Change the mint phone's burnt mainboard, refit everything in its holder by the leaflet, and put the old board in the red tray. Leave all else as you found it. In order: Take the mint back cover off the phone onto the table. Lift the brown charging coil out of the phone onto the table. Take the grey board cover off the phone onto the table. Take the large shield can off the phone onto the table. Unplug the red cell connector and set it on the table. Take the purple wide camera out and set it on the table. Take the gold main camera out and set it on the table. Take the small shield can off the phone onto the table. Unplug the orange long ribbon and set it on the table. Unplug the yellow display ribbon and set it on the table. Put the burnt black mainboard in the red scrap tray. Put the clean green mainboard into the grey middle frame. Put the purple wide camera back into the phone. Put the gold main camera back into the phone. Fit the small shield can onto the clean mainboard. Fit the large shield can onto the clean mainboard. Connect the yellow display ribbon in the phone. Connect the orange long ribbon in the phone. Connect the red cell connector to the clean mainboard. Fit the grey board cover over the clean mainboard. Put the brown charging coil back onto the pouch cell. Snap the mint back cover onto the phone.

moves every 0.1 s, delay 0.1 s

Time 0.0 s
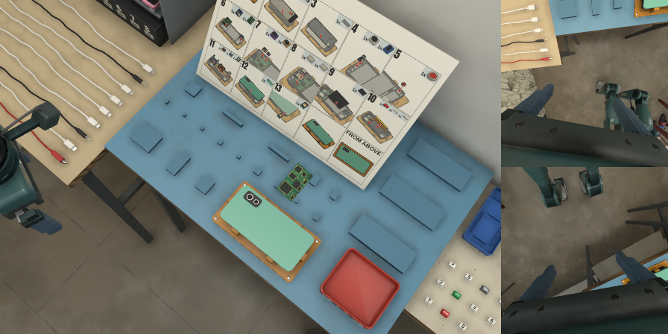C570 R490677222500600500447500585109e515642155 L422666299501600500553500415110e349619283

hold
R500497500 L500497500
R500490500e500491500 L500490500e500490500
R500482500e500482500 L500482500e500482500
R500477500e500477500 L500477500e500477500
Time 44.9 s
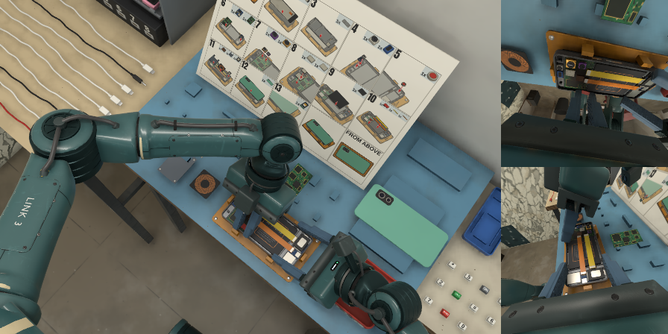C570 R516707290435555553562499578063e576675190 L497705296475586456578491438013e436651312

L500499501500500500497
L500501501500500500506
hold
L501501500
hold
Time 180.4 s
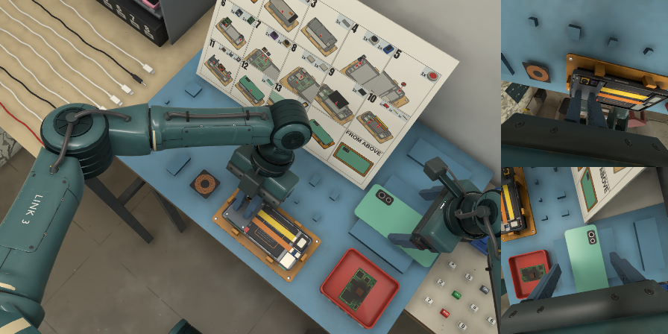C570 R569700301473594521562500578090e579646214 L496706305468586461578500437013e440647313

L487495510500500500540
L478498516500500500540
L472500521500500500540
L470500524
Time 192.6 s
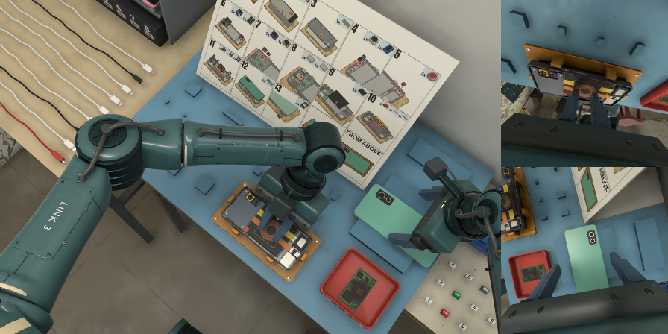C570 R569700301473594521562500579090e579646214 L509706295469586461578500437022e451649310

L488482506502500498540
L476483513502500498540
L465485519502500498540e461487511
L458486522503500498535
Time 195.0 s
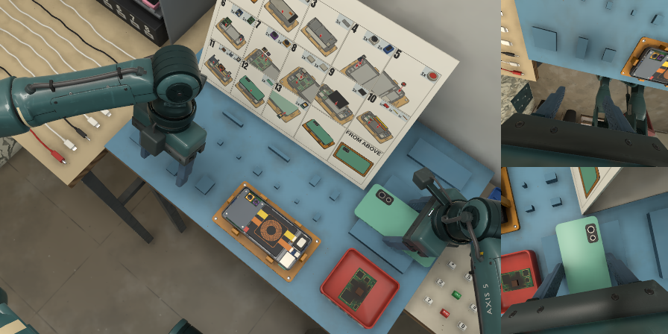C570 R569712301474594521562500578077e576652215 L463687318479594473578500438070e402636311

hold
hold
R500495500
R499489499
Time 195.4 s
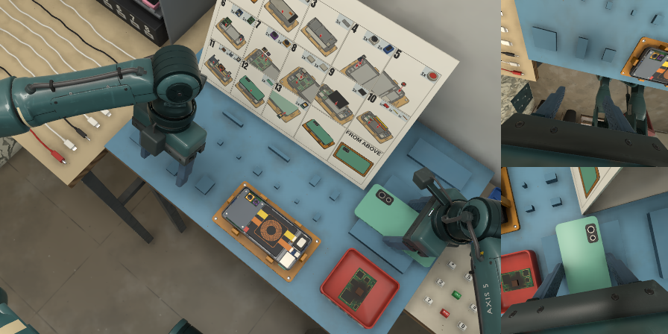C570 R569712300473594520562501578077e576651215 L463687318479594473578500438070e402636311

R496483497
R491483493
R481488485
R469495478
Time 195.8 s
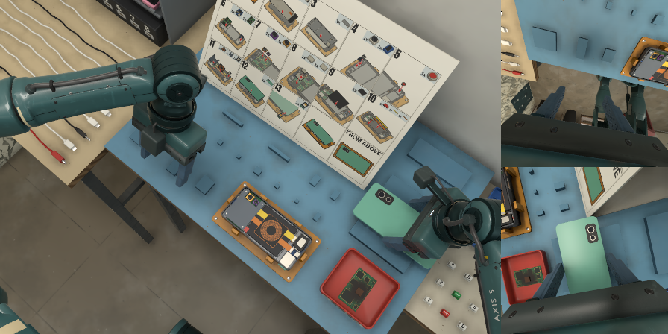C570 R565705297474594521562500578078e580650211 L463687318479594473578500438070e402636311

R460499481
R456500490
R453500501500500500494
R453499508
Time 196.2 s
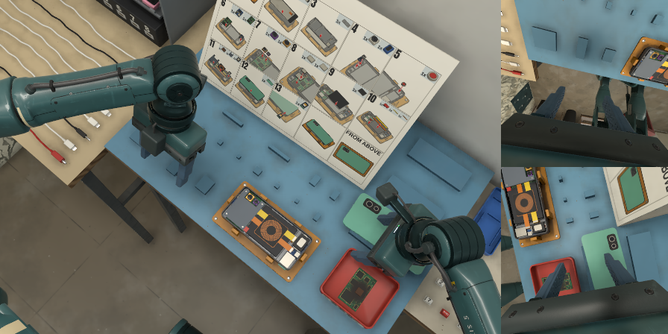C570 R547705292474594521562500578071e581652208 L463687318479594473578500438070e402636311

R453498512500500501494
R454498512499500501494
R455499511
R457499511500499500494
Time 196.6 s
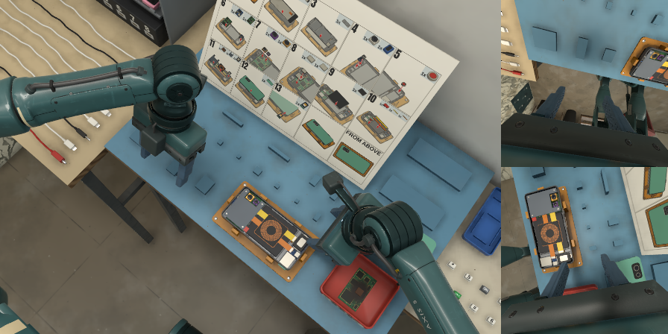C570 R528704297473594520562501578059e573652217 L463687318479594473578500438070e403636311

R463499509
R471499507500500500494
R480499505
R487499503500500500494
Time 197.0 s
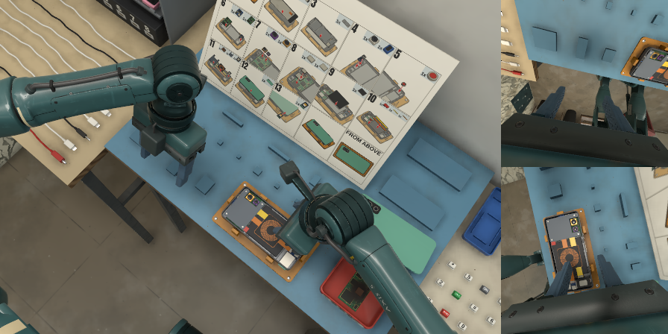C570 R515704300473594520562501578047e567652224 L463687318479594473578500438070e403636311

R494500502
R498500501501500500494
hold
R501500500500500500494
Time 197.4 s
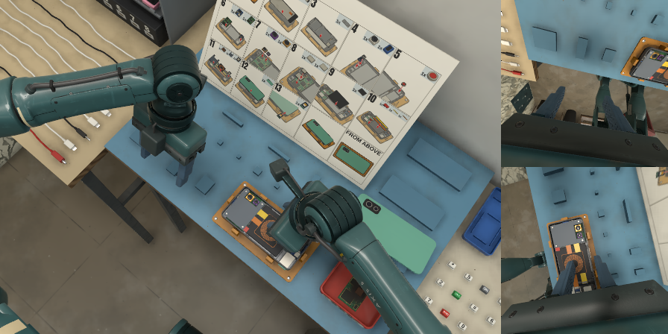C570 R513704300474594521562500579035e566652224 L463687318479594473578500438070e403636311

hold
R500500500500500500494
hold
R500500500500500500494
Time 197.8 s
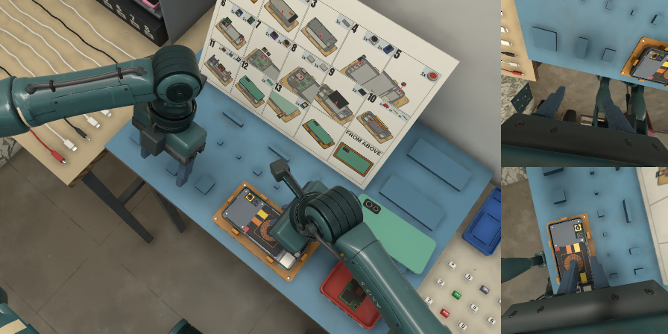C570 R513704300474594520562500579023e566652224 L463687318479594473578500438070e402636311

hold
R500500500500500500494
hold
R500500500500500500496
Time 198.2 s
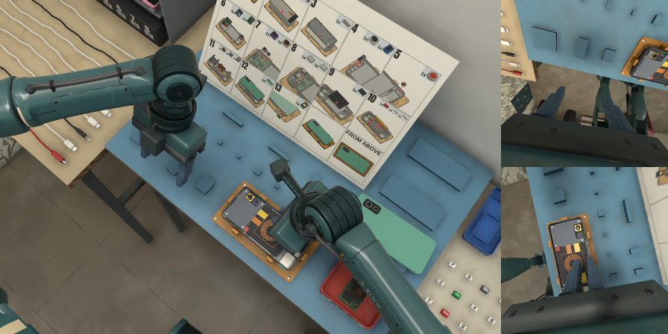C570 R513704300474594520562500579011e566652224 L463687318479594473578500438070e402636311

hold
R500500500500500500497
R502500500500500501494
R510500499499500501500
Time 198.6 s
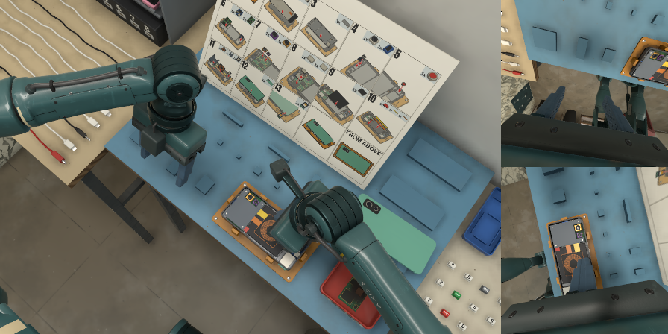C570 R513704300473594520562501579000e566653224 L463687318479594473578500438070e402636311

R521500498498499501540
R533500497498499501540
R543501497499499502540
R548501497499499502540
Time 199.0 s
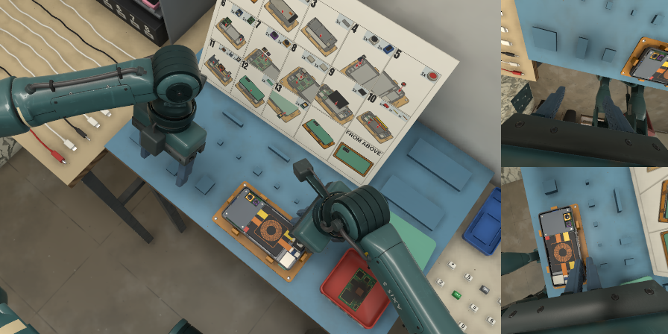C570 R526704299471594518561504579017e571652220 L463687318479594473578500438070e402636311

R549501496498499502540
R549501496498499501540
R549501496498499501540
R547500497498499501540
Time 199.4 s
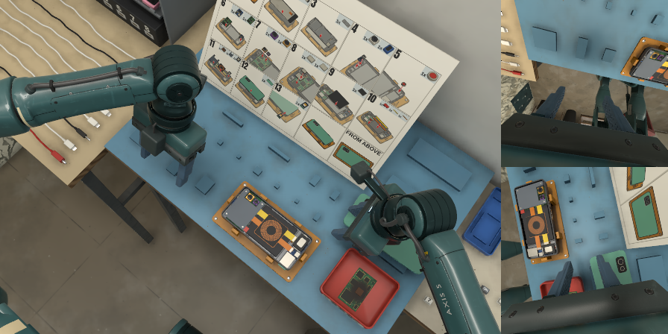C570 R547704298469594515560507580053e576651216 L463687318479594473578500438070e402636311

R544501496498499501500
R536504497498499501500
R527508498498499502500
R515510499
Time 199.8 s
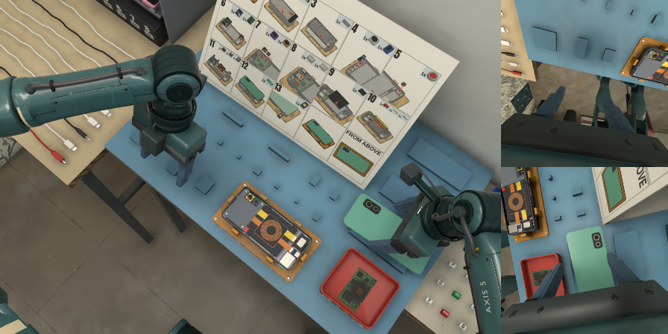C570 R563706297466593512558511581084e576649216 L463687318479594473578500438070e402636311

R505511499499500501500
R500507500499500500500
hold
R500500500
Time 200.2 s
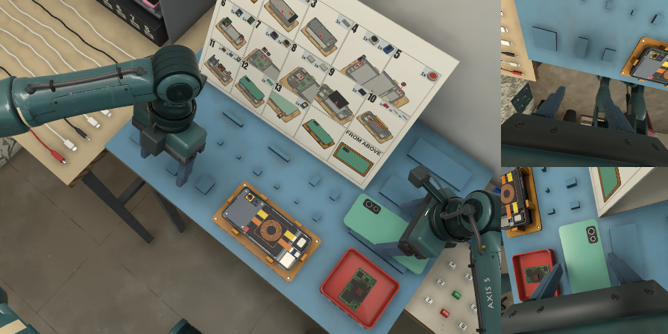C570 R564709297465593511558512581084e575650217 L463687318479594473578500438070e402636311

hold
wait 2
R500504500499500501500
R500508500498500501500
R499509499
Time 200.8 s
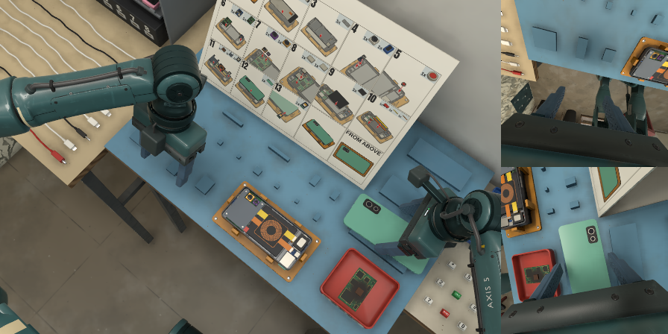C570 R564709297465593510558513581084e575650217 L463687318479594473578500438070e402636311

R499507499
R500505499
R500504500
hold
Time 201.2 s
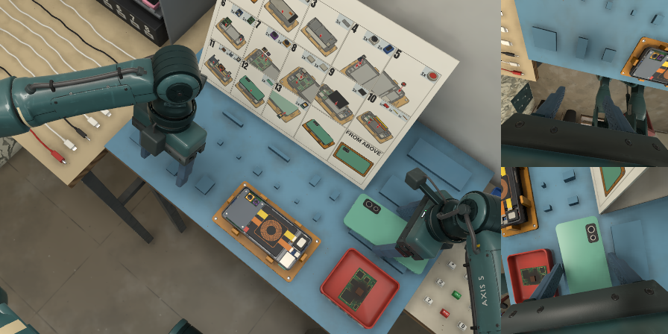C570 R564713297465593509558514580084e573652218 L463687318479594473578500438070e403636311

hold
R500500500500500500494
hold
hold
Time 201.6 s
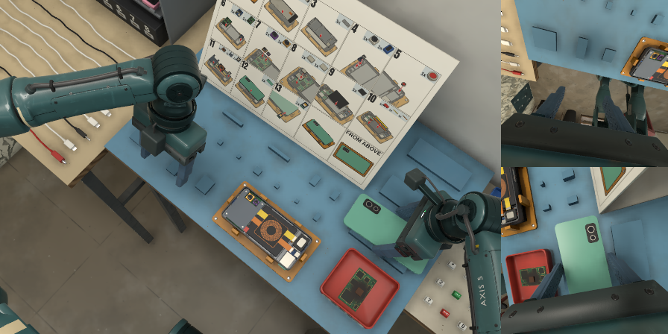C570 R564713297465593509558514580078e573652218 L463687318479594473578500438070e402636311

R500500500500500500494
hold
R500500500500500500494
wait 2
R500497500
R500494500501500500500
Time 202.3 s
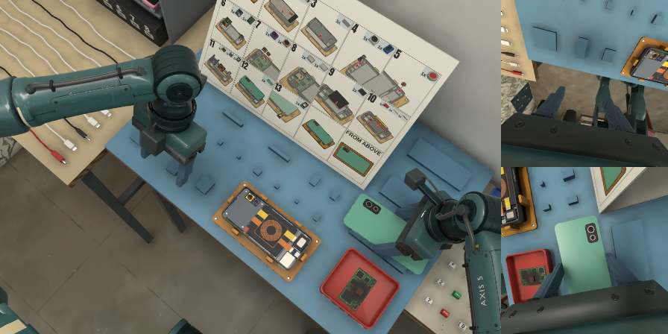C570 R564713297465593509558514580077e573652218 L463687318479594473578500438070e402636311

R500491500504500497500
R500491499508501493500
R499492498510501491500
R498493498510501493500
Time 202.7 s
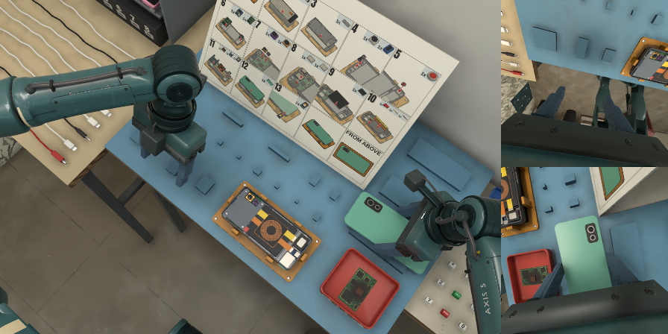C570 R564710297469594515559506581077e577651214 L463687318479594473578500438070e402636311

R498495499506501496500
hold
hold
R494494500
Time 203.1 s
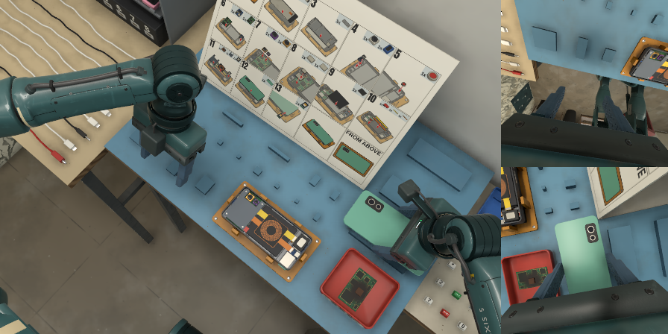C570 R563708296476594524560495580077e581651208 L463687318479594473578500438070e402636311

R486488501
R473490503
R461496504500501500500
R454499504
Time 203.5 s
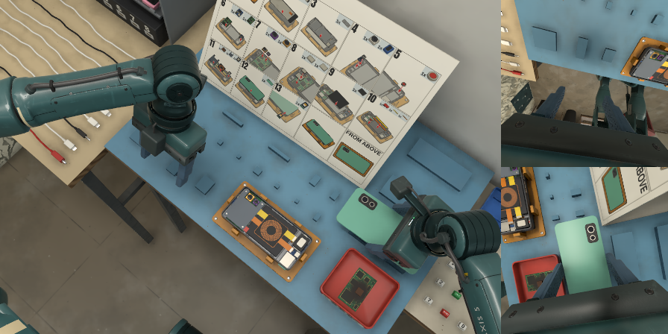C570 R555705296476594524560495580077e580650210 L463687318479594473578500438070e402636311

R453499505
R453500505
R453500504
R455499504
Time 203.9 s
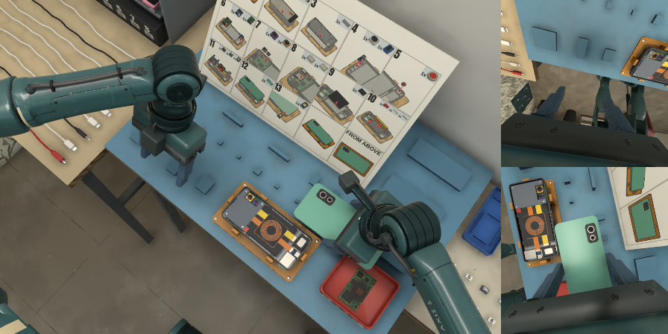C570 R538704298477594524561495579077e577651214 L463687318479594473578500438070e403636311

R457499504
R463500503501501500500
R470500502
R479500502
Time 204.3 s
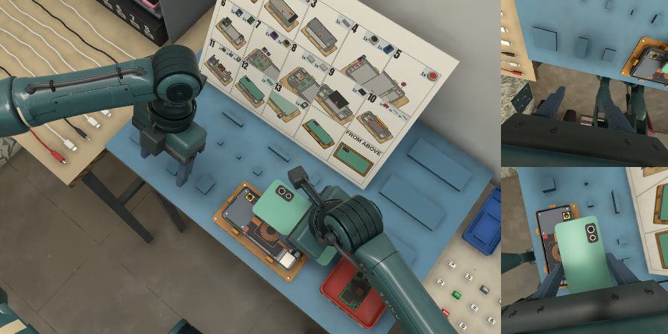C570 R518704299477594525561494579078e569652222 L463687318479594473578500438070e403636311

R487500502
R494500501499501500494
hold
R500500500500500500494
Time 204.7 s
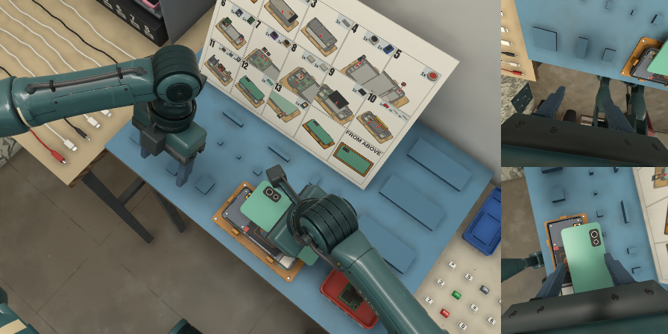C570 R513704300477594524562495578065e567652224 L463687318479594473578500438070e403636311

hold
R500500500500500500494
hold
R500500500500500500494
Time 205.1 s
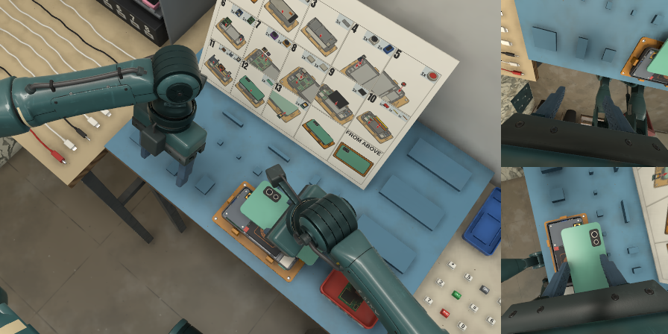C570 R513704300477594525562495578054e567652224 L463687318479594473578500438070e402636311

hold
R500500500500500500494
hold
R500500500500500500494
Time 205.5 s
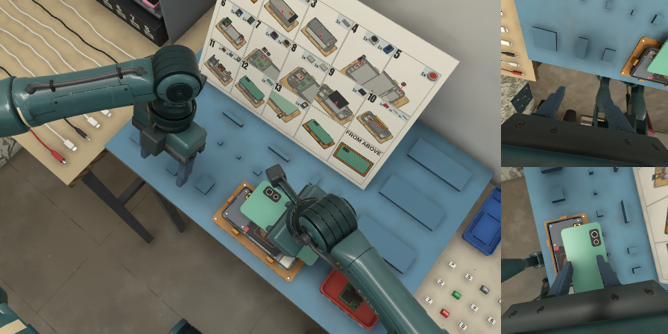C570 R513704300477594525562494578042e567652224 L463687318479594473578500438070e402636311

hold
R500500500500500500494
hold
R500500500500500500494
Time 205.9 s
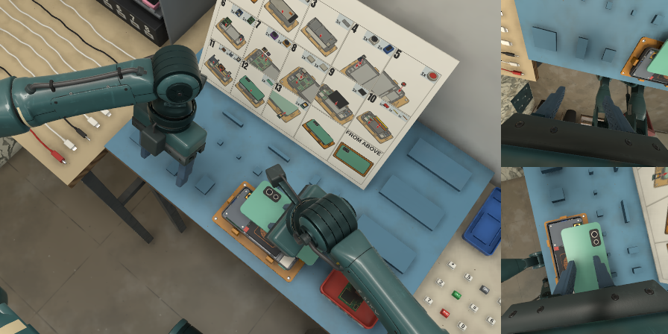C570 R513704300477594525562494578030e567652224 L463687318479594473578500438070e402636311

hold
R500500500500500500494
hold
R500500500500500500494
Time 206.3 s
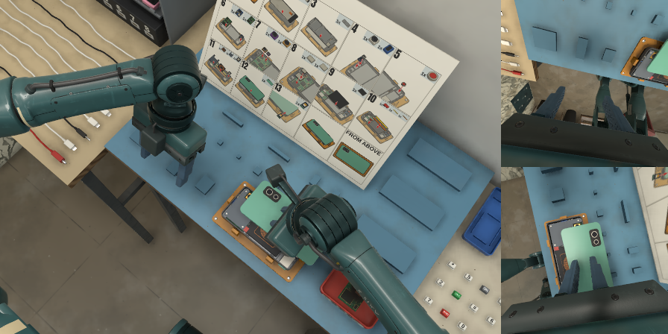C570 R513704300477594525562494578018e567652224 L463687318479594473578500438070e402636311

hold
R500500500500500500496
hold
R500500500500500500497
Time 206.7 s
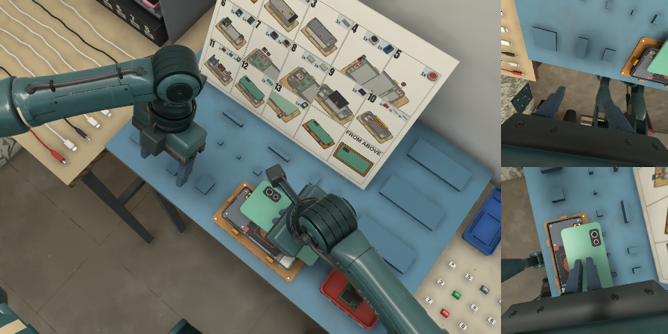C570 R513704300477594525562494578007e567652224 L463687318479594473578500438070e402636311

hold
R501500500500500501540
R502500500499499502540
R503500500498499503540
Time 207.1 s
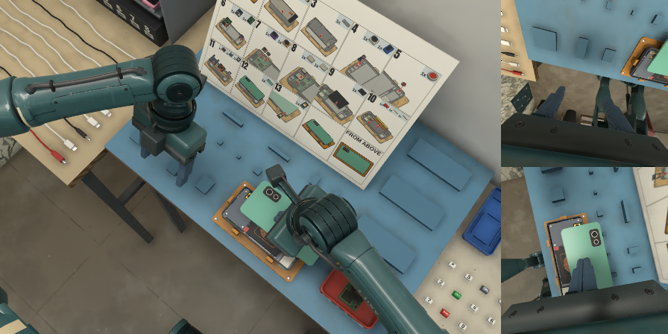C570 R513704300477594525562495578004e567652223 L463687318479594473578500438070e402636311

R503501500497500504540
R503501500497500504540
R503501500497500504540
R503501501497499503540
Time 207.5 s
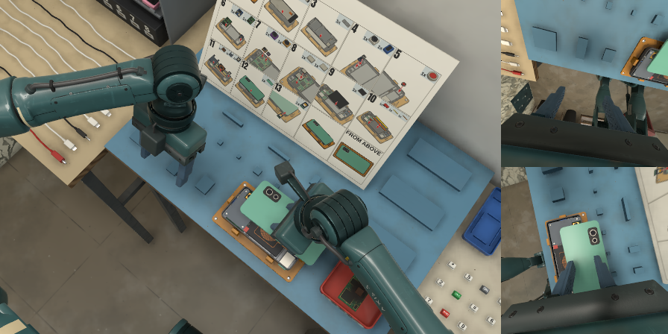C570 R515704300471594520561502579044e567653223 L463687318479594473578500438070e402636311

R503501501497499503540
R503500500497500503533
hold
hold
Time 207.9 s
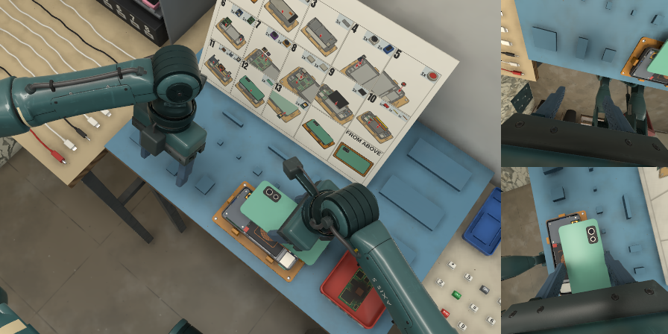C570 R516705300467593516561507579076e567653223 L463687318479594473578500438070e402636311

hold
hold
R500505500
R499509501501500499500
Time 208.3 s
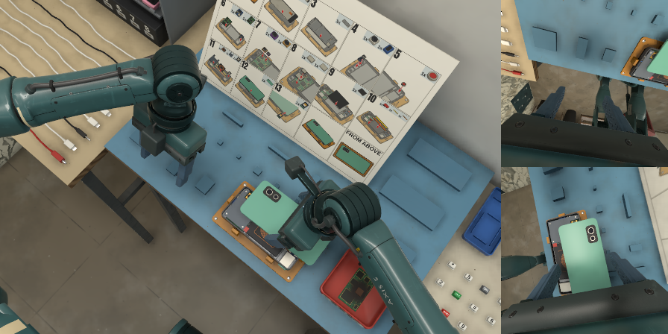C570 R516705300467593516561508579091e567654223 L463687318479594473578500438070e402636311

R499509500
R500506500
R500504500
hold
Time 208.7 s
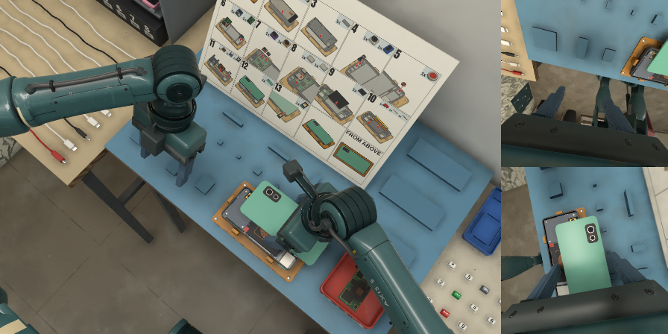C570 R516708300468593517561507579091e566655223 L463687318479594473578500438070e402636311

hold
R500500500500500500460
R500500500500500500460
R500500500500500500460
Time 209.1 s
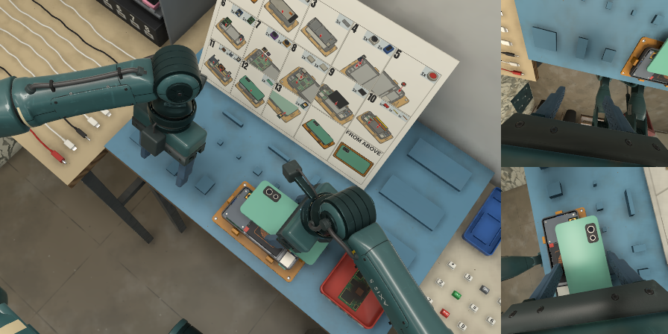C570 R516708300468593517561507579078e566655223 L463687318479594473578500438070e402636311

R501500500500500500460
R501500500500500500490
R500500500500500500490
R500500500500500500490
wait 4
R500498500
R499495500
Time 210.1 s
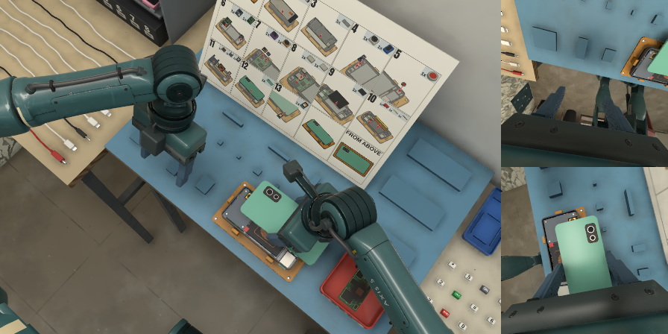C570 R516708300468593517561507579077e566655223 L463687318479594473578500438070e402636311

R497495499502501497500
R495496499504502494500
R493497499504502495500
R492497500
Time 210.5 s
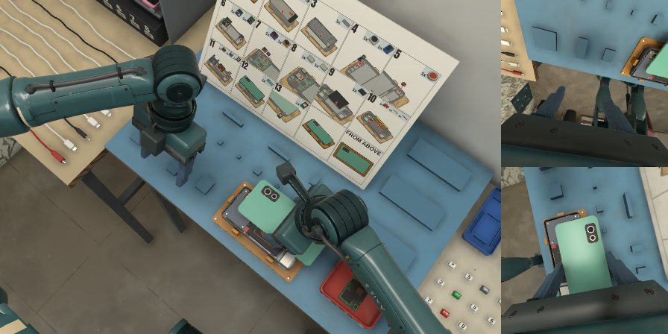C570 R514706300473594521563500578077e567654223 L463687318479594473578500438070e402636311

hold
hold
hold
R490500497
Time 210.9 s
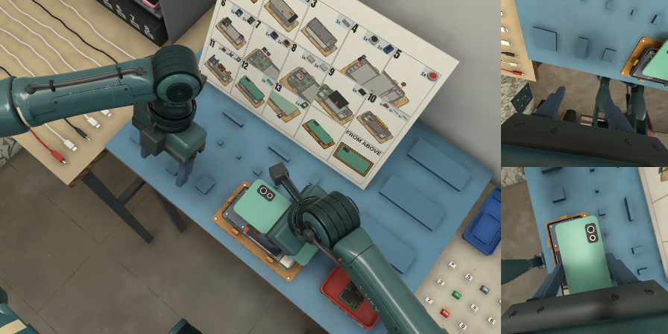C570 R513706300474594522563500578077e566653224 L463687318479594473578500438070e402636311

R481500494500499501500
R482503495
R491505497
R497506499
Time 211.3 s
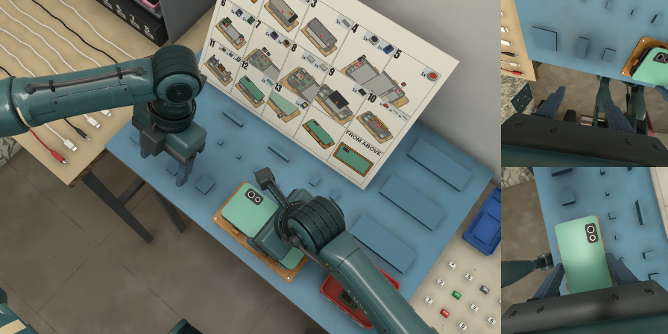C570 R507707298473594521562500578077e565654224 L463687318479594473578500438070e402636311

R499505500
R500504500
R500502500
hold
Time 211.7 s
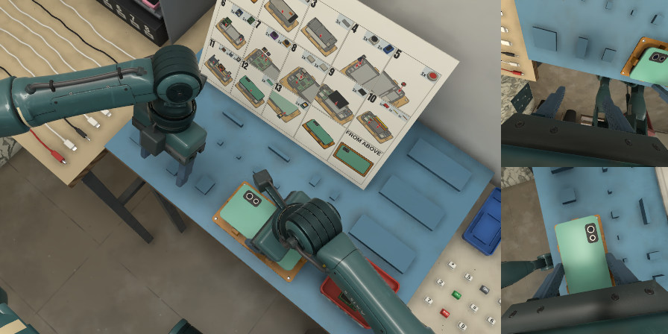C570 R506708298473594521562500578077e564655224 L463687318479594473578500438070e402636311

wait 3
R500501500500500500514
R500501500500500500513
hold
hold
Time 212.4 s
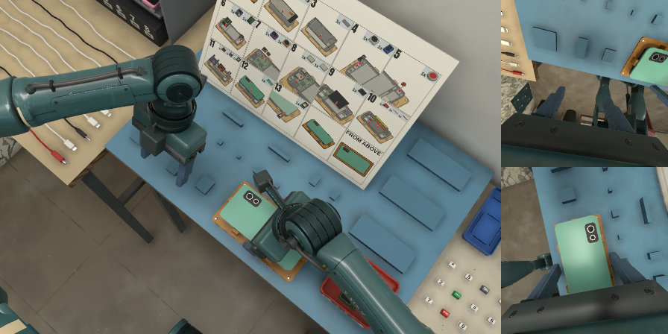C570 R506709298473594521562500578090e564655224 L463687318479594473578500438070e402636311

hold
R500496500
R500490500
R499490501
R497495503
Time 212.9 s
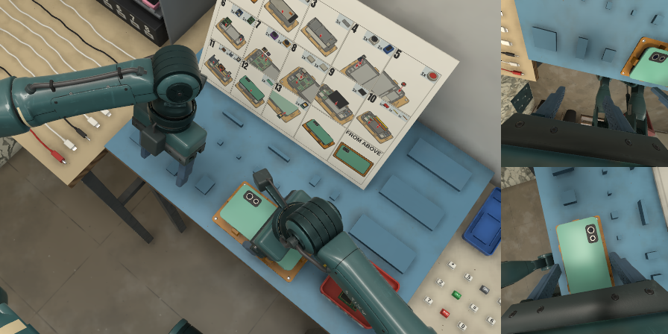C570 R506706298473594521562500578090e565654225 L463687318479594473578500438070e402636311

R496500503499500500500
R498500502
hold
R501500500500500500468
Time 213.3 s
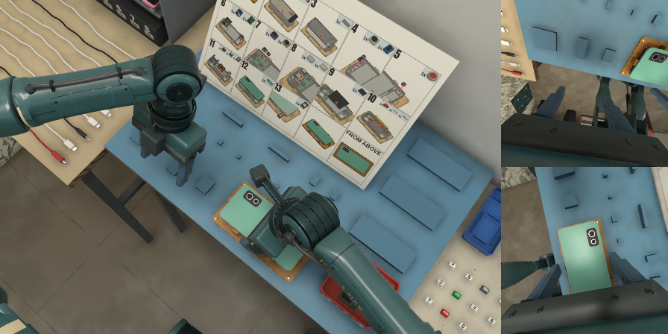C570 R505706299473594521562501578090e563654226 L463687318479594473578500438070e402636311

hold
hold
hold
hold
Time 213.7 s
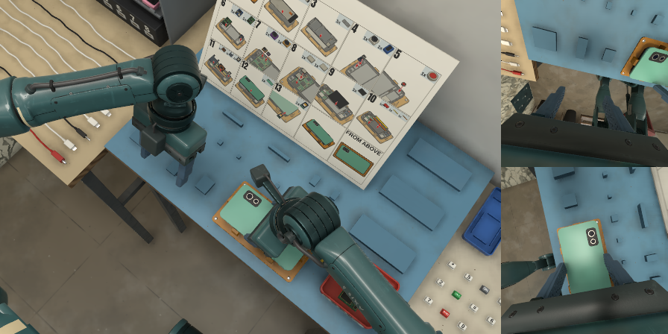C570 R505706299473594521562501578060e564654226 L463687318479594473578500438070e402636311

hold
hold
R500502500
R500504500
R500506500
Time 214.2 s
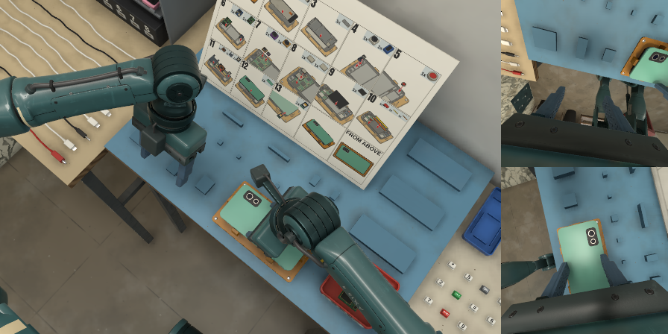C570 R505706298473594521562501578058e563654226 L463687318479594473578500438070e402636311

R500507500
R500507500
hold
hold
